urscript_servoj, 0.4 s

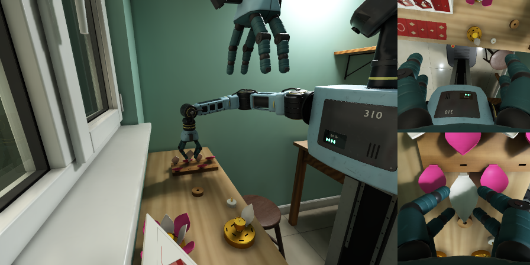R joints 81 84 -87 90 -91 83 10, 435 -503 121, 1 0 -100, -100 7 -1, 37, tips 19 -26 131, 19 27 131, -19 22 130, -19 -22 130. L joints 155 -11 -134 47 -11 107 -47, 411 -28 512, 0 0 -100, 0 -100 0, 112, tips 19 66 131, 19 -66 131, -19 -66 131, -19 66 131. Torso joints 656. Base. Camera 631 314 498, -27 -92 -30, -96 29 -3
servoj([1.4150, 1.4580, -1.5228, 1.5654, -1.5919, 1.4566, 0.1791]) # right
rq_move(170) # right
set_thumb([0.019, -0.026, 0.131]) # right
set_index([0.019, 0.027, 0.131]) # right
set_middle([-0.019, 0.022, 0.130]) # right
set_ring([-0.019, -0.022, 0.130]) # right
servoj([2.7073, -0.1960, -2.3344, 0.8229, -0.1916, 1.8734, -0.8190]) # left
rq_move(0) # left
set_thumb([0.019, 0.066, 0.131]) # left
set_index([0.019, -0.066, 0.131]) # left
set_middle([-0.019, -0.066, 0.131]) # left
set_ring([-0.019, 0.066, 0.131]) # left
set_torso([0.656])
set_base([0.000, 0.000, 0.0000])

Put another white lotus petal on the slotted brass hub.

servoj([1.4213, 1.4571, -1.4744, 1.8995, -1.5998, 1.5295, 0.4031]) # right
rq_move(204) # right
set_thumb([0.019, -0.024, 0.130]) # right
set_index([0.019, 0.023, 0.130]) # right
